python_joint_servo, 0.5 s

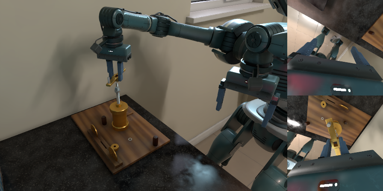R joints 101 37 -84 70 93 -105 -14, 556 -258 252, 1 -1 -100, 74 -67 1, 26. L joints 120 36 -93 126 -63 88 -63, 307 98 248, 1 0 -100, 48 -88 0, 110. Torso joints 374. Base. Camera 733 402 586, -34 -78 -52, -91 40 -1
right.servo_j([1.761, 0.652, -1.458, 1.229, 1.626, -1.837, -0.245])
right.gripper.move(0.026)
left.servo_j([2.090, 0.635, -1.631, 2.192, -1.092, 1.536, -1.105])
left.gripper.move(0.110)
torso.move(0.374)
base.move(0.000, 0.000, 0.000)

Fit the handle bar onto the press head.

right.servo_j([1.722, 0.661, -1.460, 1.255, 1.609, -1.802, -0.242])
right.gripper.move(0.000)
